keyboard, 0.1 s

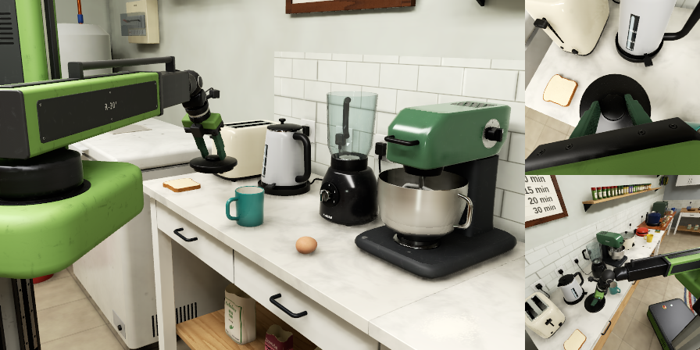R -151 348 1550, 20 88 43, 91 0 -42, 51. Camera 506, 0 26 97, 100 0 0

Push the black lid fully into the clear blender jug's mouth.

> r10 x10
